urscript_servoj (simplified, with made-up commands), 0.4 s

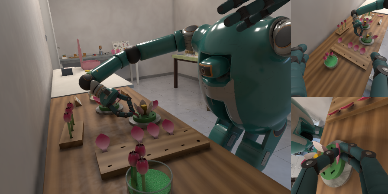R joints 86 50 -76 60 -39 95 -158, 469 -135 848, -61 58 -53, 76 24 -61, 0, tips 0 -8 145, 12 7 147, -12 7 147. L joints 34 69 47 119 -66 93 -106, 392 315 1175, 51 -70 -50, -84 -52 -13, 126, tips 0 75 145, 12 -74 147, -12 -74 147. Torso joints 429. Base. Camera 716 597 1159, -38 -87 -31, -91 42 -6
right: servoj([1.5095, 0.8660, -1.3340, 1.0403, -0.6756, 1.6551, -2.7567])
right: rq_move(255)
right: set_thumb([0.000, -0.008, 0.145])
right: set_index([0.012, 0.007, 0.147])
right: set_middle([-0.012, 0.007, 0.147])
left: servoj([0.5976, 1.2056, 0.8153, 2.0813, -1.1531, 1.6224, -1.8571])
left: rq_move(0)
left: set_thumb([0.000, 0.075, 0.145])
left: set_index([0.012, -0.074, 0.147])
left: set_middle([-0.012, -0.074, 0.147])
set_torso([0.429])
set_base([0.000, 0.000, 0.0000])

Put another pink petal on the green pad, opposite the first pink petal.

right: servoj([1.5149, 0.8601, -1.3327, 1.0190, -0.6759, 1.6699, -2.7623])
right: rq_move(227)
right: set_thumb([0.000, -0.016, 0.145])
right: set_index([0.012, 0.015, 0.147])
right: set_middle([-0.012, 0.015, 0.147])
set_base([0.000, 0.000, -0.0001])
